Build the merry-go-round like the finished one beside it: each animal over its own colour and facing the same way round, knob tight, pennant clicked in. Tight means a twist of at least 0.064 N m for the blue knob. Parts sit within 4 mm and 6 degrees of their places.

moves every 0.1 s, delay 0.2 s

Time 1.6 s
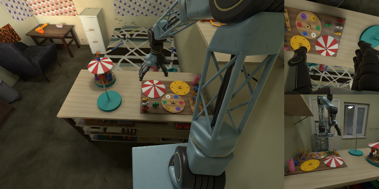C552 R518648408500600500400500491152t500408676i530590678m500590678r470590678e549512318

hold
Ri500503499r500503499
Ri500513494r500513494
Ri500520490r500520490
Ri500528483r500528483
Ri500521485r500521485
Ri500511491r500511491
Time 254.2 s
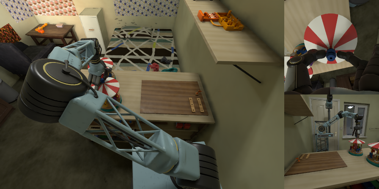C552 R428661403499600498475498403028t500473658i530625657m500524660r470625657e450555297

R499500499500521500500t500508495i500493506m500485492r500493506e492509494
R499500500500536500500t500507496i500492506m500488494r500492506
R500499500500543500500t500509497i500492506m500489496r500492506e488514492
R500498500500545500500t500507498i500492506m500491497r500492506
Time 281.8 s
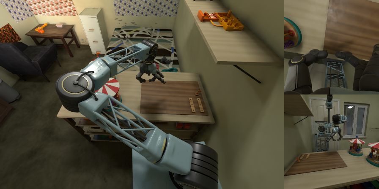C552 R515670412500600500598500521020t500477657i530625657m500521660r470625657e445584322

R558515506500471500500e529494539
R559515506500470499500e532494539
R560515505500470499500e535495539
R561515505500470499500e538496539
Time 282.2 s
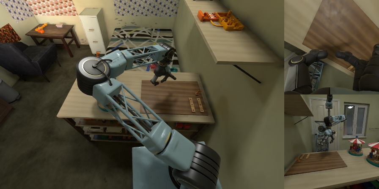C552 R539677415499600499579501561020t500477657i530625657m500521660r470625657e458581339

R561516505500470500500e540498539
R560516506500469500500e542500538
R560516506500470499500e544502536
R560515505500472499500e545503533
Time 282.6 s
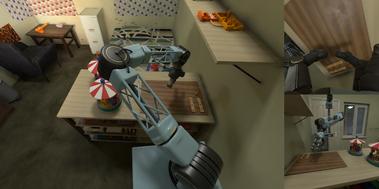C552 R565684417499600498545502589020t500477657i530625657m500521660r470625657e475580357

R560515505500476500500e547506532
R561515505501480500500e548508530
R561516505501485499500e548511528
R559515505500491499500e547513525
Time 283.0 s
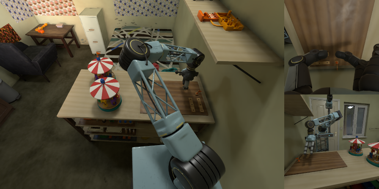C552 R591691420499600498509502600020t500477657i530625657m500521660r470625657e496582371

R556515505500496499500e546514522
R550515504e540514518
R540514503e534513514
R529514503e525512510
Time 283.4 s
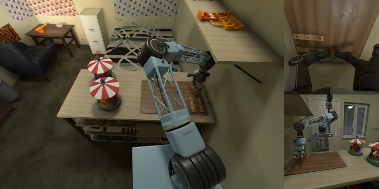C552 R615697422499600497500503600020t500477657i530625657m500521660r470625657e516588381

R519514502e516511507
R509510501e507508504
R502506501e501503501
R500504500e499502500
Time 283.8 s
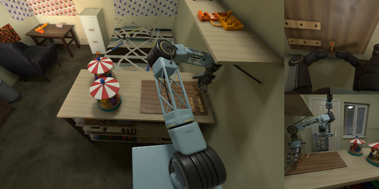C552 R624703423500600497501503600020t500477657i530625657m500521660r470625657e524593384

Re499501500
hold
hold
hold
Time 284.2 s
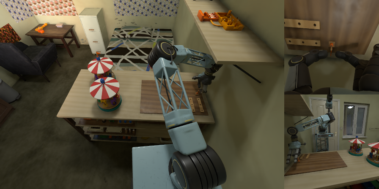C552 R624704423500600498501502600020t500477657i530625657m500521660r470625657e524593385

R499510500500499500500
R498519499e501510503
R499524500e501514504
R500523500501499500500t500501500m500498500e503514504
R500517499t500505500m500495500
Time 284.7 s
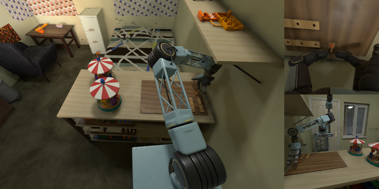C552 R623709423500600497500503600020t500477657i530625657m500521660r470625657e524597386

R500510500
R499504500m500495500
R500502500t500503500m500495500
R500500500t500503500m500495500
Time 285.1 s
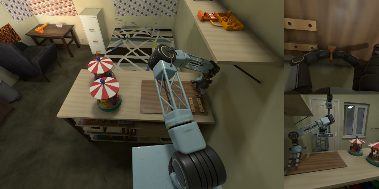C552 R624716423500600498499502600012t500481657i530625657m500517660r470625657e525600386

Rt500503500m500495500
Rt500504500m500495500
R500499500t500502499i500499501m500495497r500499501
R500494500t500509494i500494505m500484489r500496504
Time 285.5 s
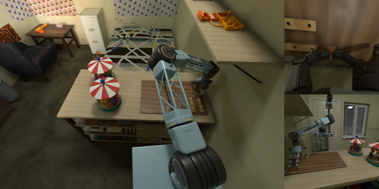C552 R624716423500600498499502600006t500483658i530625657m500512661r470625657e525600386

R499487500t500515490i500493506m500474481r500493506
R491481499t500518488i500492506m500471478r500491507
R481479498t500519487i500492506m500470477r500491507e481488493
R466478496i500492506r500494505e467485488
